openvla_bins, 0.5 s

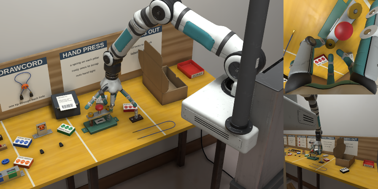R -150 46 2102, -9 84 54, -21 -55 81, 39, tips 0 -32 149, 113 -36 129, 15 21 147, -15 21 147, -113 -36 129. Base. Camera 1370, 0 -81 -59

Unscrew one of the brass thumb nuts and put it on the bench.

118 147 103 128 128 128 57 128 128 128 128 128 128 128 128 128 128 128 128 128 128 128 128 128 128
